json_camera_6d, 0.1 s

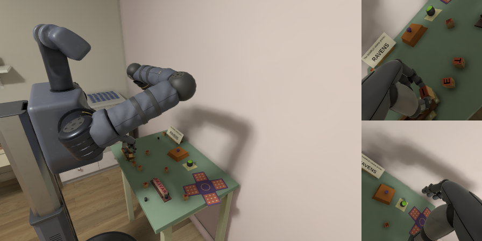R -121 -67 987, -2 90 44, 84 -22 49, 96, tips 15 -12 123, 21 106 124, 4 106 125, -13 107 122, -28 104 102. L -317 205 1217, -2 90 44, -95 12 -28, 8, tips 15 -31 124, 16 -63 125, 7 -45 63, -10 -42 56, -22 -42 51. Base. Camera 795, 2 -90 -44
{"right": {"position": [-0.121, -0.067, 0.987], "rotation": [-0.538, -0.381, 0.752, 0.843, -0.224, 0.489], "gripper": 0.096, "thumb": [0.015, -0.012, 0.123], "index": [0.021, 0.106, 0.124], "middle": [0.004, 0.106, 0.125], "ring": [-0.013, 0.107, 0.122], "little": [-0.028, 0.104, 0.102]}, "left": {"position": [-0.317, 0.205, 1.217], "rotation": [0.308, 0.420, -0.854, -0.951, 0.121, -0.283], "gripper": 0.008, "thumb": [0.015, -0.031, 0.124], "index": [0.016, -0.063, 0.125], "middle": [0.007, -0.045, 0.063], "ring": [-0.010, -0.042, 0.056], "little": [-0.022, -0.042, 0.051]}, "base": [0.000, 0.000, 0.000]}

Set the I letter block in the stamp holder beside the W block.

{"right": {"position": [-0.121, -0.067, 0.987], "rotation": [-0.538, -0.381, 0.752, 0.843, -0.225, 0.489], "gripper": 0.096, "thumb": [0.015, -0.012, 0.123], "index": [0.021, 0.106, 0.124], "middle": [0.004, 0.106, 0.125], "ring": [-0.013, 0.107, 0.122], "little": [-0.028, 0.104, 0.102]}, "left": {"position": [-0.339, 0.190, 1.252], "rotation": [0.468, 0.400, -0.788, -0.883, 0.194, -0.427], "gripper": 0.000, "thumb": [0.017, -0.048, 0.118], "index": [0.019, -0.046, 0.119], "middle": [0.007, -0.045, 0.063], "ring": [-0.010, -0.041, 0.057], "little": [-0.022, -0.042, 0.051]}, "base": [0.000, 0.000, 0.000]}
